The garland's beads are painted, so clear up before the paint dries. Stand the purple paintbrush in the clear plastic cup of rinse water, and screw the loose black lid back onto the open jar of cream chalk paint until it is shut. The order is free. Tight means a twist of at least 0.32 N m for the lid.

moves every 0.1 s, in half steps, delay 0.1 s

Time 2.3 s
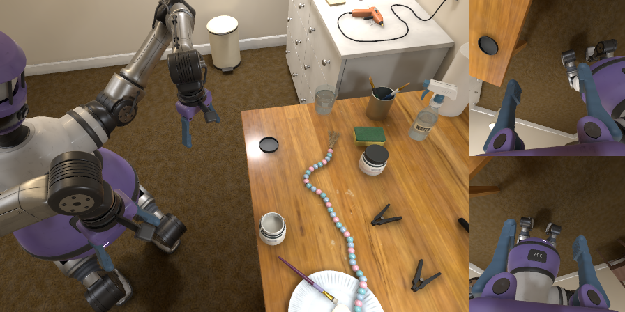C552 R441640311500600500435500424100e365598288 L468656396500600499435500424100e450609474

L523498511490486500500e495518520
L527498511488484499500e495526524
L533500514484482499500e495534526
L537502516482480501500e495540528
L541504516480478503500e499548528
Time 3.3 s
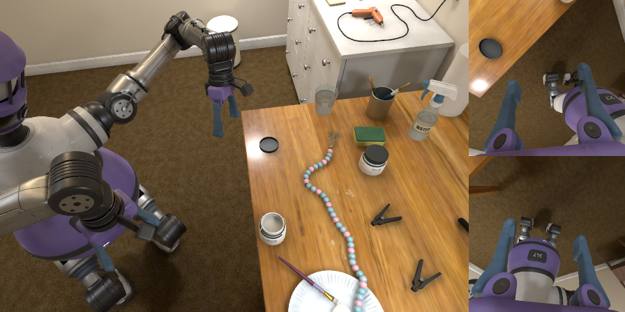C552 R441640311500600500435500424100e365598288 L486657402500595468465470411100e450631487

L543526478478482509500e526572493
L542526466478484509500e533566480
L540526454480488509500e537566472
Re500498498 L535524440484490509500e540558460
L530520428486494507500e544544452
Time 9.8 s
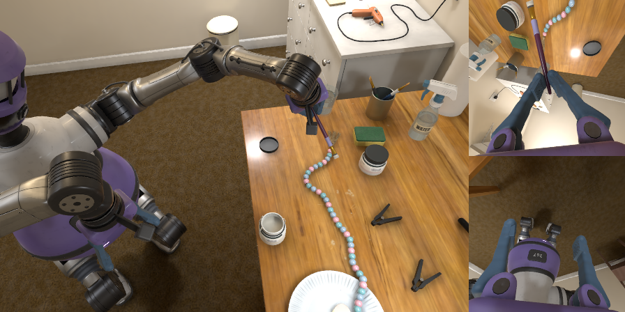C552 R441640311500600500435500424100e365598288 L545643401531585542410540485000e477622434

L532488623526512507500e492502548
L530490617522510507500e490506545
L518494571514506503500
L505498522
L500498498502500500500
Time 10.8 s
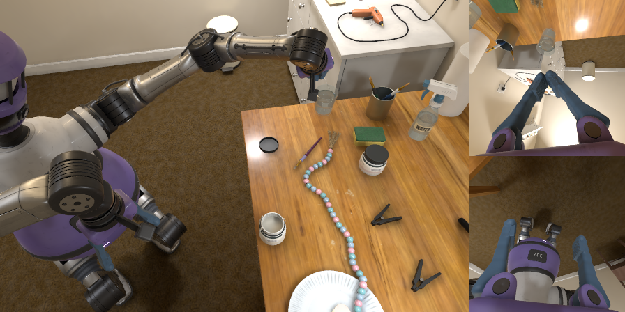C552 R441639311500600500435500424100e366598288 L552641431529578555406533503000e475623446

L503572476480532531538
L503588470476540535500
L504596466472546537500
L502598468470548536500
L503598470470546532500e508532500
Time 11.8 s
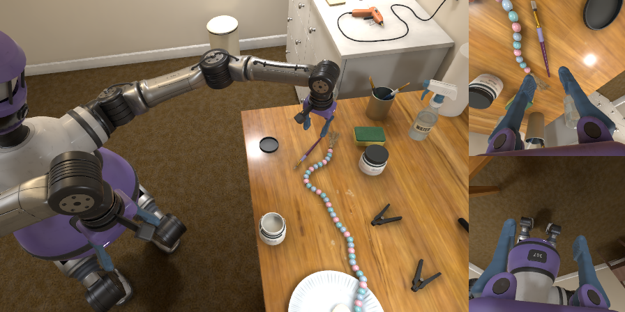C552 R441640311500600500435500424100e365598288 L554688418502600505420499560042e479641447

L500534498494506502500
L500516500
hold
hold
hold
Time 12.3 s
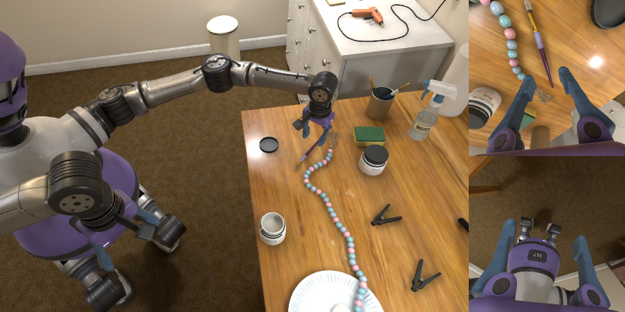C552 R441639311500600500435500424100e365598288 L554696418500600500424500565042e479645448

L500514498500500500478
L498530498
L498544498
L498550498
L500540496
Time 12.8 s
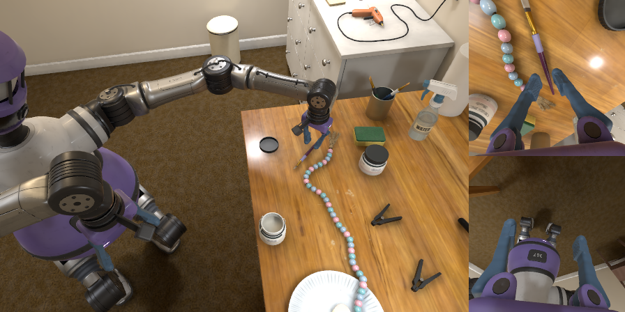C552 R441639311500600500435500424100e365598288 L553704418500600500424500565020e479647448

L500526498e500500498
L500516498e502500498
L500512500e500504500
L500510502
L500512502500500500490
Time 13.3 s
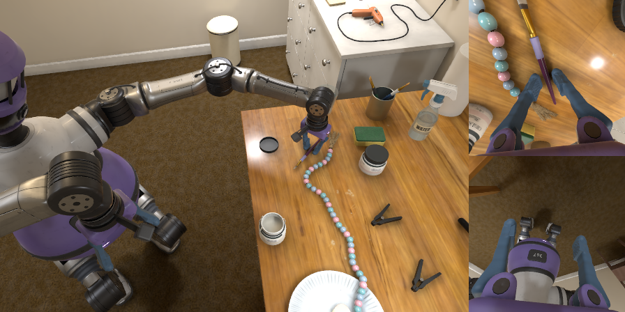C552 R441639311500600500435500424100e365598288 L553709417500600500424500565020e479649448

L500514502500500500490
L500514502500500502490
hold
L502512500500498500488
hold
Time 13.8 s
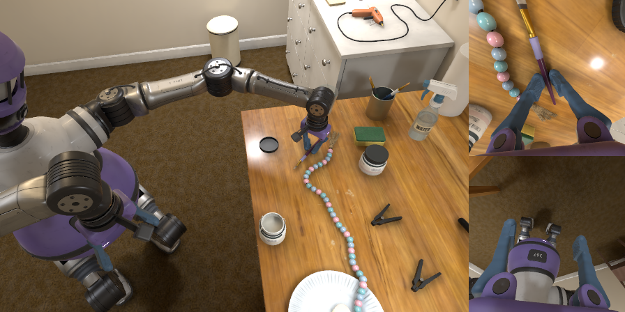C552 R441639311500600500435500424100e365598288 L553709417500600500424500565008e479649448

L500510502500500500500
hold
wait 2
L500508502
L500498502
L500482502502500498500
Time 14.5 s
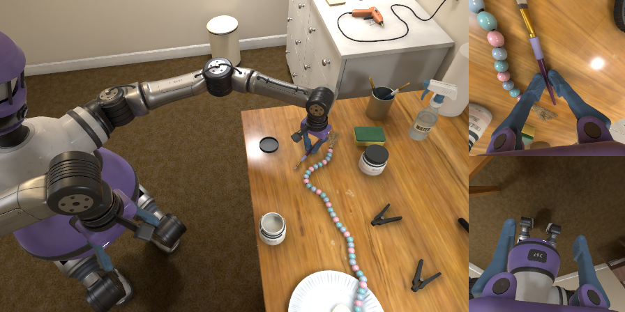C552 R441639311500600500435500424100e365598288 L553709417500600500423500564007e479649448

L502454504506500496500
L502428506510502494500
L505412512515502487500
L509402522521500481500
L513394529529500477500e490456508
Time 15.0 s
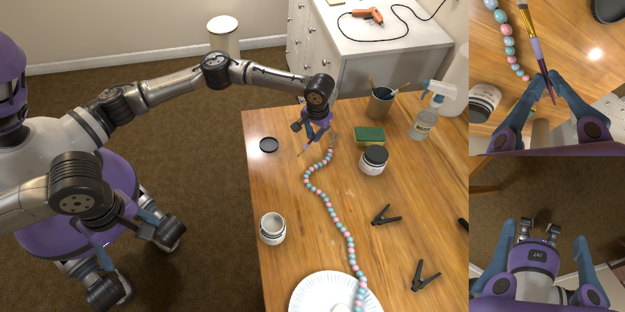C552 R441639311500600500435500424100e366598288 L554693420508599509424501565007e478644450

L516390533533502474500e490452504
L518388537535502472500
L520394543537502470500
L527408555540502468500
L533426568542502466500
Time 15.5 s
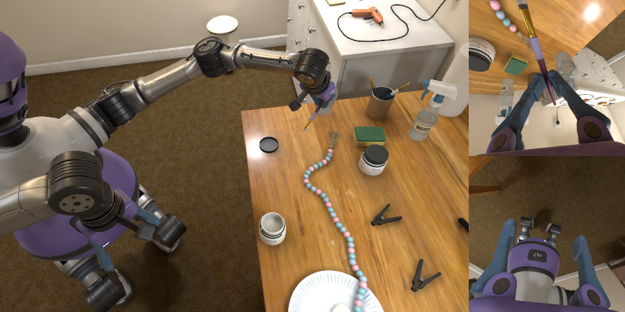C552 R441639311500600500435500424100e366598288 L559663430534586538425500566007e476633452

L540446586544502464500
L547464598548502462500
L549480602546502462500
L549490596542502464500e484522539
L542502586537502470500e489518529
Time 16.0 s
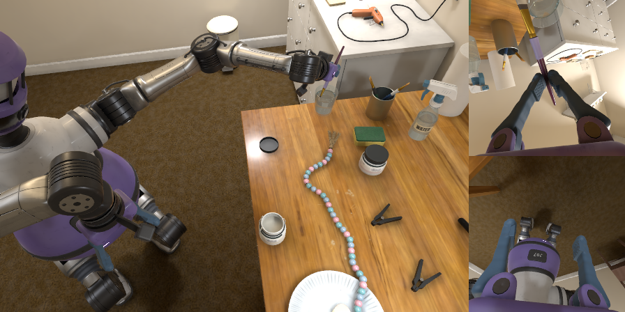C552 R441639311500600500435500424100e365598288 L571651455558547566426497567007e472635461

L534508570529502477500
L525512553521502483500
L516510533513500489500
L507506516506500496500
hold
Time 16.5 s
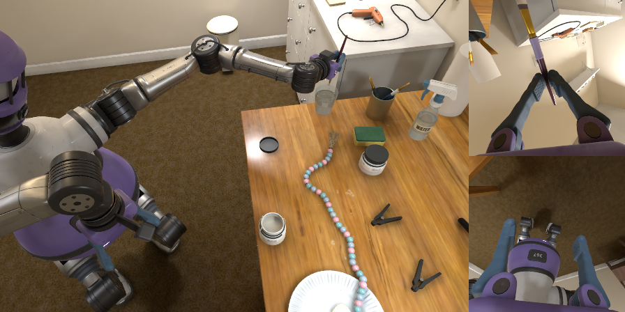C552 R441640311500600500435500424100e365598288 L578653470564522573425496567007e471640465

hold
hold
L498514498
L496532498
L494554496502500500500
L492570494
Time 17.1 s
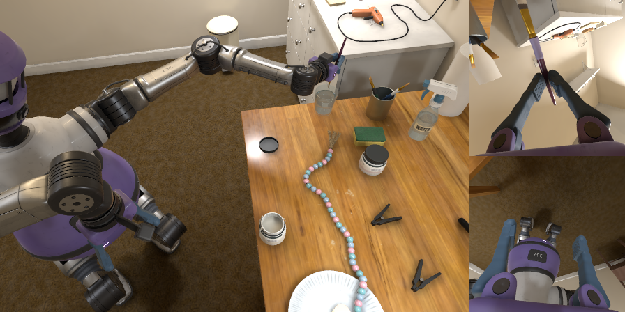C552 R441639311500600500435500424100e365598288 L577656470564522573426496567007e471641466

L492578494e502528502
L494576494
L494564496
L496550496
L498532498
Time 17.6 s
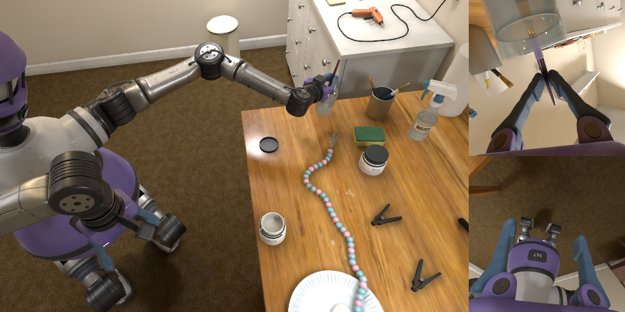C552 R441640311500600500435500424100e365598288 L575675468564521574426495567007e471647466

L500518500500500502540
L500508500500500500540
L500502500500500500540
L500500500500500500522
hold
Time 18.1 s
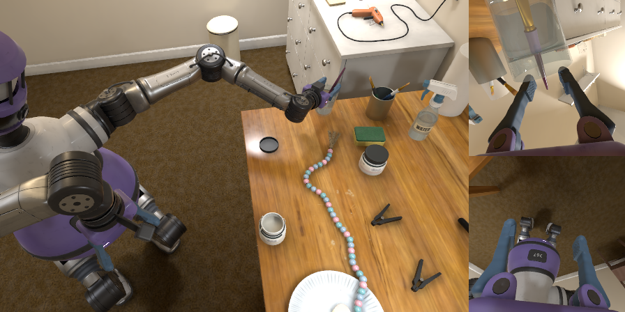C552 R441639311500600500435500424100e365598288 L575680468564521573426495567047e472648465

hold
R502500500500500500492 L498500498498500500538
R506502504502496494500 L492494490494498500500
R514506507503490486500 L481488481488496499500
R524510509507482476500 L466486468474492495500
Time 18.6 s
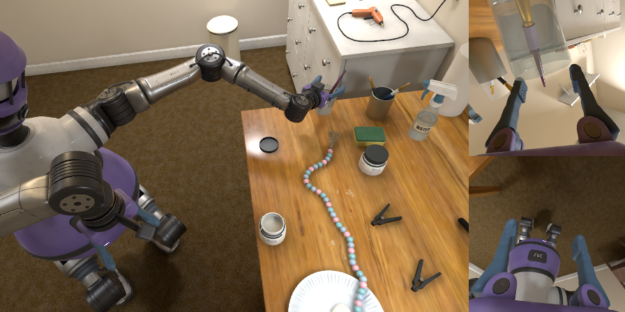C552 R442640311502600500436501423092e365598287 L574680467564523573425496566087e472648465

R535514514508476468500 L454490458462488494500
R543516518510472459500 L446498455449482490500
R547518522510470455500 L440506455439476489500
R547518522508468452500 L438512455437470491500
R549518522506470450500 L440516457436466493500
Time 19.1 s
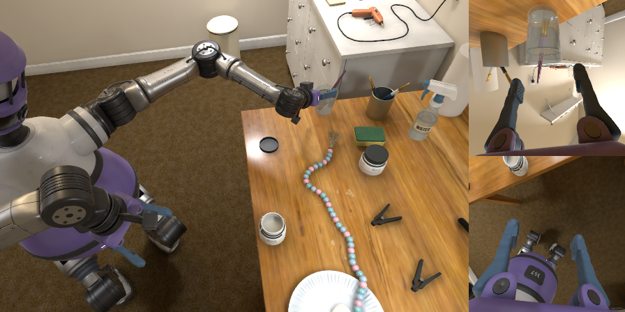C552 R452644315532594512459525412092e361603278 L562678456557546568418526551088e469647470

R549516522503472448500e484530461 L440518457438462495500
R549516522501472448500e488530467 L438518457440460497500
R547516520497474448500e495534470 L438516455442456499500
R547516520495478446500e499534476 L438516457442452503500
R549516520495480444500e503528484 L438516457446450505500
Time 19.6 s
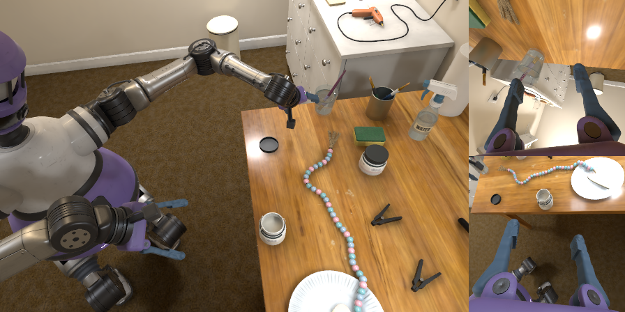C552 R465648321566570526499536407092e358611268 L545683444540578549411546498088e466647474

R547516520493482446500e512524493 L438514457450448508500
R541520518492486452500e518532495 L444514461456452510500
R535526520494488460500e527574483 L452516466465458512500
R537528520494488462500e535628472 L456520468469460512500
R547540518492492458500e539670480 L456530466469460514500
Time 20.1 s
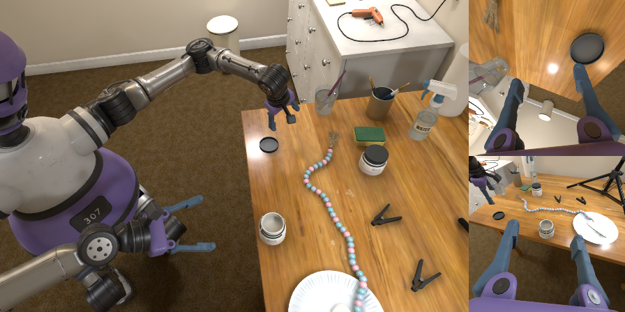C552 R476653327586536536529523407092e362622264 L529686434518596524422528444088e464648477

R551550519492496456500e540688504 L454542468471460513500e492506508
R549552522494496460500e531690526 L461554474477466513500
R545550516494498464500e520674543 L469556478481474511500
R534542508495500474500e510632546 L477546485488482509500
R520528505495502484500e506582536 L488530491492490504500
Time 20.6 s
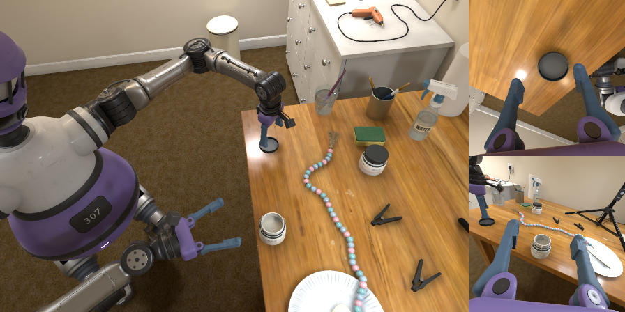C552 R489665333591507540540505408092e371667267 L518698426502600503444504417088e461650480

R510512502498502490500 L494514496496496502500
hold
hold
hold
L500504500500500500494
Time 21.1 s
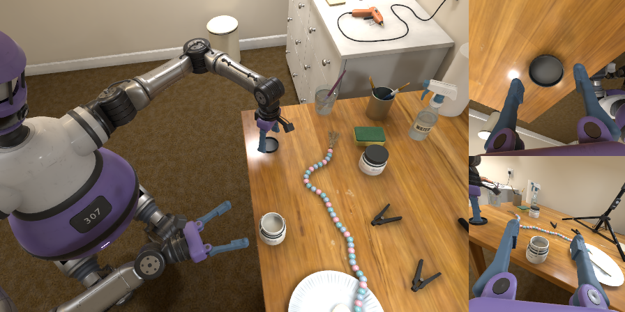C552 R492669334592500539539500408092e372679272 L517702424500600500448500414088e460650481

L500512500
L500522500
L500526498
L500522498
L502514500500500500473
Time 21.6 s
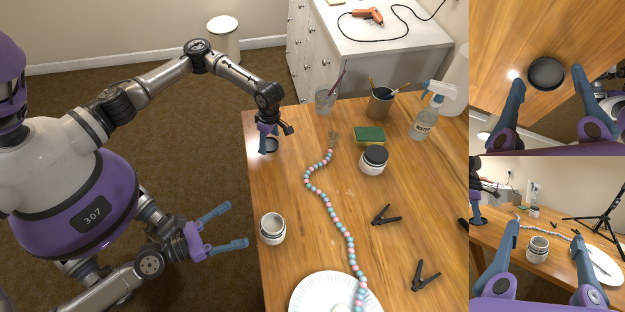C552 R492669334592500539539500408092e372679272 L517706424500600500448500414082e460651481

L500508500
hold
hold
L500500500
L500490500
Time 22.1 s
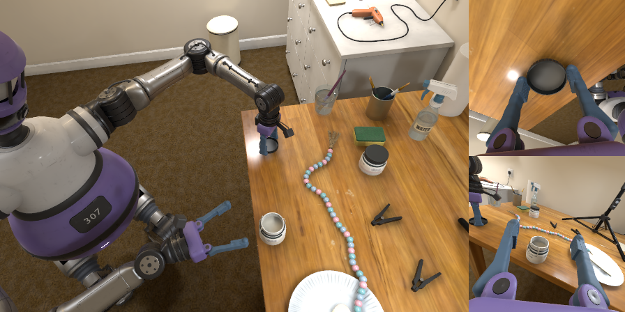C552 R492669334592500539539500408092e372679272 L517708424500600500448500414067e460651481

L500474498500502500500
L500452492500504500500
L499436480500508500500
L498426462500512500500
L497424442500516500500
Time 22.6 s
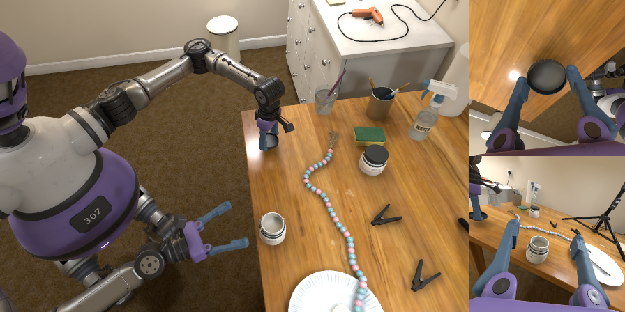C552 R492669334592500539539500408092e372679272 L517699422500600500446500416067e461650480

L498426424500520500500
L498430412500524500500e539462440
L495438404500524500500
L495446402500522500500
L495462396500522500500
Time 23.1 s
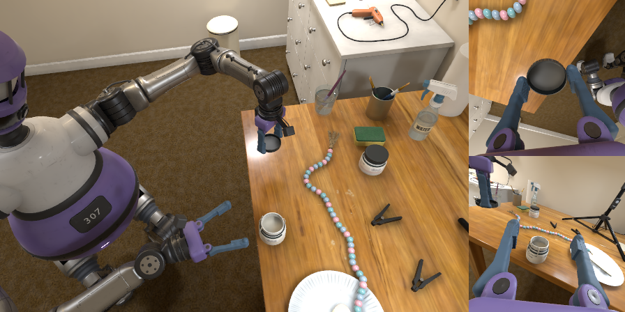C552 R492669334592500539539500408092e372679272 L516679401500600500430500428067e471641465

L495474392500522500500
L494484388500522500500
L496490386498522500500e519476407
L496492384498522500500e513476401
R502500502 L494490386498520498500
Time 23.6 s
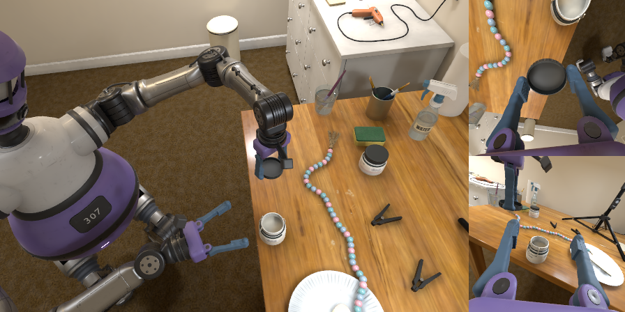C552 R492669334592500539539500408092e372679272 L514672371499600501417500444067e479634440

R516500507 L495494394500518498500
R537500512e527496529 L495494408500516498500
R563500523e547490552 L497496434498512498500
R582500532e560476569 L500498458498508498500
R580500536e562464573 L501498480498504500500
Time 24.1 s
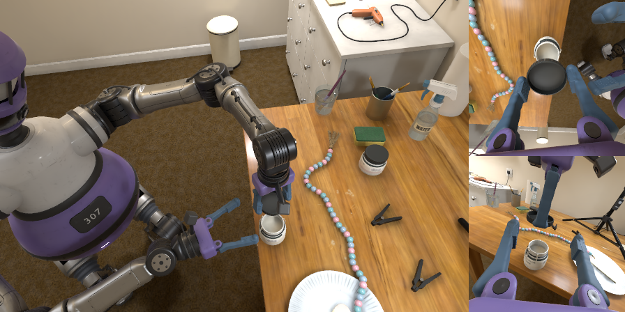C552 R500669336592500539539500408092e378677279 L513670345500600501409500459067e480631416

R568500531
R545500520 L500500500
R527500511
R512500501
hold
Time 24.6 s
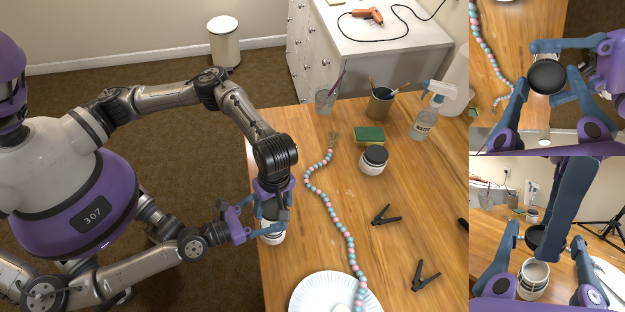C552 R515669343592500539539500408092e389668294 L513670342500600500408500460067e479631413

hold
hold
R500500500500500500463
hold
hold
hold
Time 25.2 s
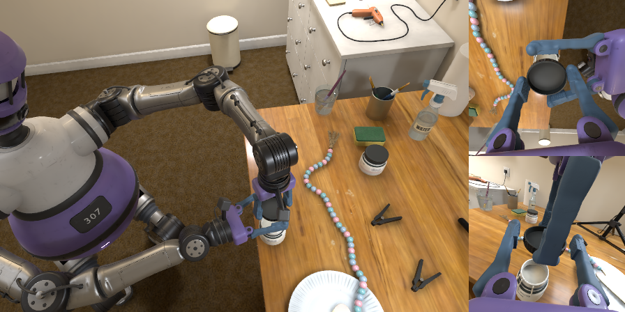C552 R516669343592500539539500408080e390668294 L513670342500600500408500460067e479631413

hold
hold
L500500500500500500519
hold
hold
hold
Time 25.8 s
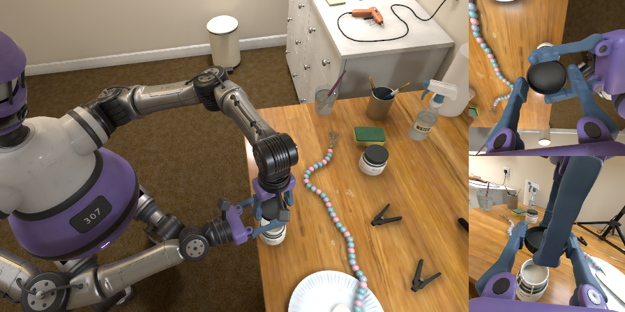C552 R516669343592500539539500408066e390668294 L513670342500600500408500460081e479631413

L500496500
L500484500
R500500502504500502500 L500468500
R500500500516500507500 L500446500
R500500500533500514500 L500432500
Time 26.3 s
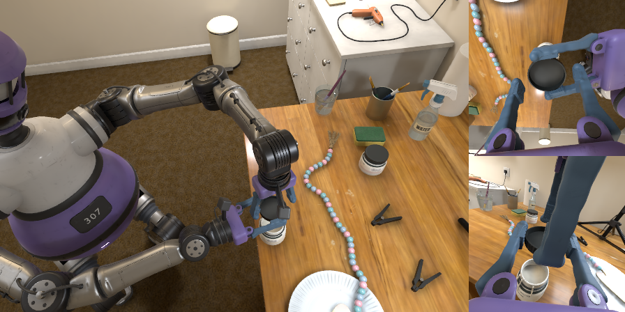C552 R516669343592500539539501408066e390668294 L513666342500600500408500460086e479630412

R498500500557500523500 L500440500
R498500500580500534500 L500458498e487474485
R500502500592500539500 L500478500
R500500500598500541500
R502500500600500543500
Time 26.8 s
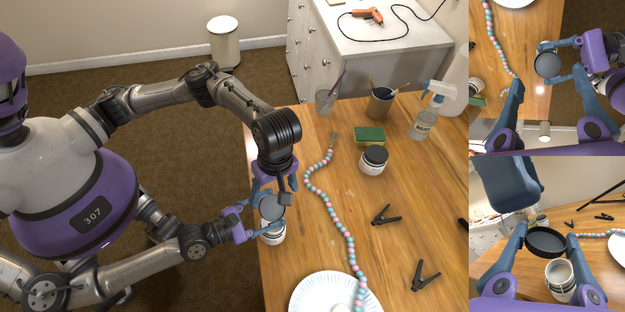C552 R516669343592500539531561427066e390669294 L513653342500600500408500460086e476623408

R502500500596500541500
R500498500582500534500
R498500500565500527500
R500500500559500525500e502486494
R500500500568500529500e504472492
